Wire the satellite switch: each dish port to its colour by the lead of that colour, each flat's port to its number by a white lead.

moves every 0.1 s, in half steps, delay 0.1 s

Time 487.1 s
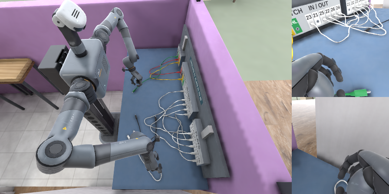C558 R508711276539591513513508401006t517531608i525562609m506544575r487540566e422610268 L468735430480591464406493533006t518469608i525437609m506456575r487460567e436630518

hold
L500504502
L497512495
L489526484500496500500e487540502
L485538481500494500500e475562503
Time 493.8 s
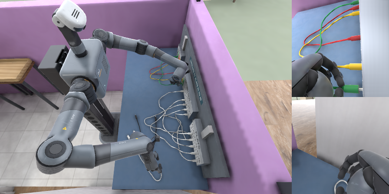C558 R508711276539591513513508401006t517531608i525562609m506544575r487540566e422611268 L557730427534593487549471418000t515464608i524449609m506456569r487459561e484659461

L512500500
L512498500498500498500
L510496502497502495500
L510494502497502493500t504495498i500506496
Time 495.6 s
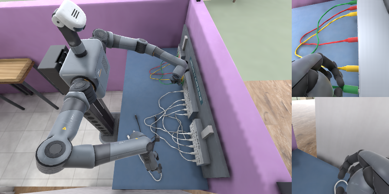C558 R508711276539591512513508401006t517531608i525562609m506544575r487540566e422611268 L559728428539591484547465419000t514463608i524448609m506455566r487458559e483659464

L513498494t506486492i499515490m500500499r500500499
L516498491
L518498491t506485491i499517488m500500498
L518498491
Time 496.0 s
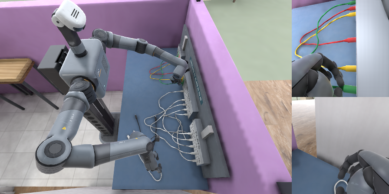C558 R508710276539591512513508401006t517531608i525562609m506544575r487540566e422611268 L560728428539591484547466419000t514463608i524448610m506455565r487458558e484658463

L520498490
L525498488
R505506497 L529498487
L529498487
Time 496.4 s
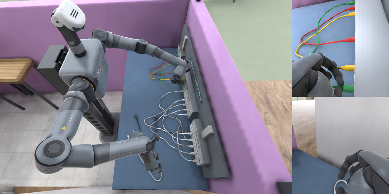C558 R508710276539591512513508401006t517531608i525562609m506544575r487540566e422611268 L560728427538591484548466419000t514462608i524447610m506455564r487458558e484658461

L529500485
R509508498 L523500488r500499499
L514500492
L505502495
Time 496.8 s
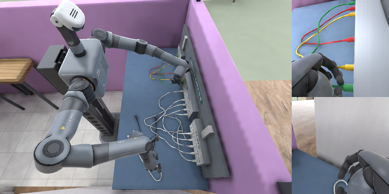C558 R507710276540591512513508401006t517531608i525562609m506544575r487540566e422611268 L560728427539591485548466419000t514461608i525446610m506455564r486457557e484658460

L497502495
L494502497
R502502500 L496500497
L497500495
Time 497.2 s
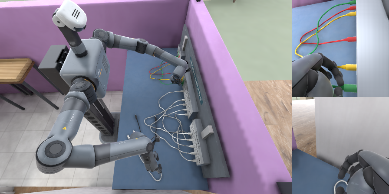C558 R508711275539591512513508401006t517531608i525562609m506544575r487540566e422611268 L559728427539591484547465419000t515462608i524448610m506455564r486457557e484658464

R502502502 L496500497
hold
Lt505485491
L498500498t505487492i499514490m500500501r500501501
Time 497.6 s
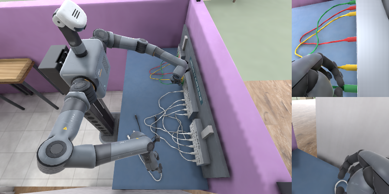C558 R509711276539591512513508401006t517531608i525562609m506544575r487540566e422611268 L559728427539591484547465419000t514463608i524448610m506455564r486457557e483658464

L501500496t504495496i500503495m500501505r500502504
L503498496t503504499i501493498m500501509r500502507
R498502498 L500496498t503507500i501490499m500499507
R496502497 L490484498t503507501i501490501m500500506r500500506
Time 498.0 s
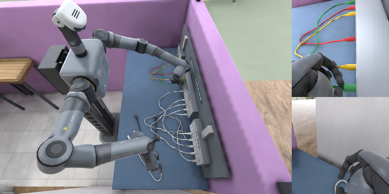C558 R509711276539591512513508401006t517531608i525562609m506544575r487540566e422611268 L560728427539591483547465419000t515463607i525446608m506456569r487459561e483658463

L476468498t501504501i501495501r500501504
L452460483502490500500t500501500
L428464460504476501500
R500502500 L418472440506464501500e505498485
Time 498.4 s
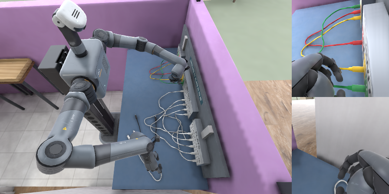C558 R508711276539591513513508401006t517531608i525562609m506544575r487540566e422611268 L554721425540591485548465420006t518470608i525437609m506456575r487460567e483657468

L418478428508458501500i500501500e517482464
L419484424509454504500e522476449
L419488422509452506500e521476441
L421492422509450506500e516480436
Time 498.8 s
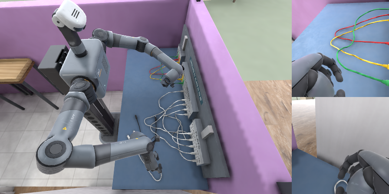C558 R508711276539591513513508401006t517531608i525562609m506544575r487540566e422610268 L537716412541591502570470435006t518470608i525438609m506456575r487460567e485655462

L421494422507450505500e514478434
L421496420507450507500e510478433
L423498421507450507500e506482434
L424500419507450507500e502484433
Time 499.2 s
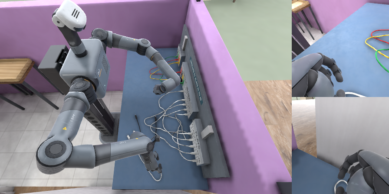C558 R508711276539591512513508401006t517531608i525562609m506544575r487540566e422610268 L519714396534592521590476463006t518469608i525438609m506456575r487460567e488650448

L426502419505450507500e497490440
L426506419504450509500e492496444
L426512419502450509500e489508449
L427516419502448509500
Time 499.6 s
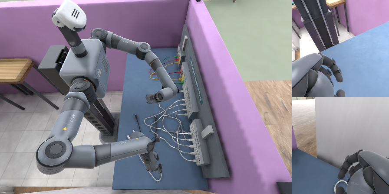C558 R508711275539591513513508401006t517531608i525562609m506544575r487540566e422610268 L503714380518592535598482496006t518469608i525438609m506456575r487460567e487648435

L427520419502448511500
L429526422500448510500
L431534424499450508500
L436548429499452508500e480530478
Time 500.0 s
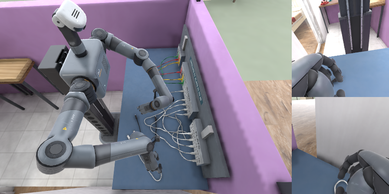C558 R508711275539591513513508401006t517531608i525562609m506544575r487540566e422610268 L486718363498591540594488533006t518469608i525438609m506456575r487460567e483655427

L441564434499456508500e482520476
L458568452499468506500e482516476
L476564473e482518478
L492546488e484514485
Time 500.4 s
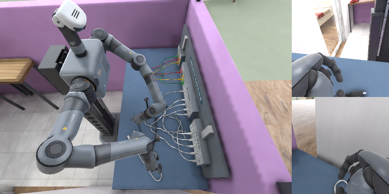C558 R508711276539591513513508401006t517531608i525562609m506544575r487540566e422610268 L473729350481591538580492559006t518469608i525438609m506456575r487460567e479660421

L499520496498498500500
L500506500
hold
hold
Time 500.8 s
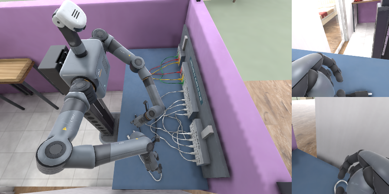C558 R508711276539591513513508401006t517531608i525562609m506544575r487540566e422611268 L472735348480591537579493561006t518469608i525438609m506456575r487460567e477662419

hold
L497516514
L493532527
L493544527
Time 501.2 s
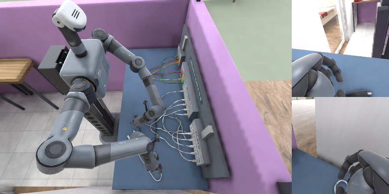C558 R508711275539591513513508401006t517531608i525562609m506544575r487540566e422611268 L472736349480591537579493561006t518469608i525438609m506456575r487460567e477662420

L495546517
L499538508
L500524500500502500500
L500512498
